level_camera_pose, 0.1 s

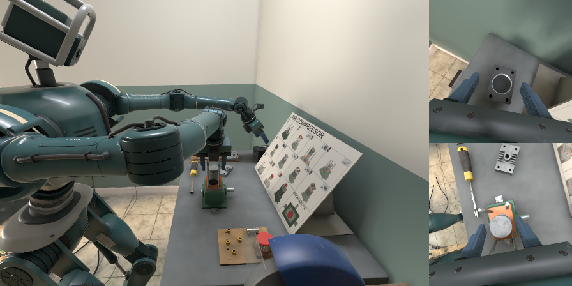R -8 361 665, -2 93 36, 100 0 5, 56. L 229 384 998, 54 82 19, 32 1 -95, 78. Base. Camera 497, 0 38 93, 100 1 0
R498590416498593536600500505056 L557596499554582519532501405078 B500500500

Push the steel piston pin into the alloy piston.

R498583416498593536600501504056
